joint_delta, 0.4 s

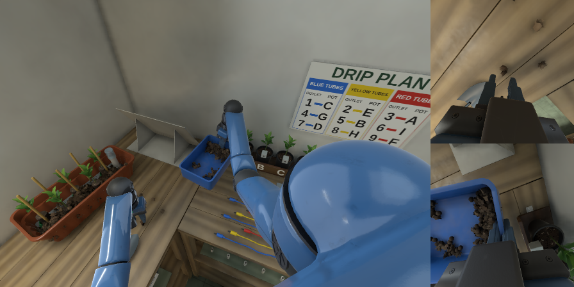R joints 32 41 72 10 -108 -49, 600 -501 163, 16 9 -98, 35 -94 -3, 8. L joints -27 31 72 0 -103 2, 559 -22 56, 0 1 -100, -41 -91 -1, 28. Torso joints 673. Base. Camera 95 -52 804, 57 -46 -68, -62 -78 0

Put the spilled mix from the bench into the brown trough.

R501502499504496501492 L501501498500502499500 B500500500
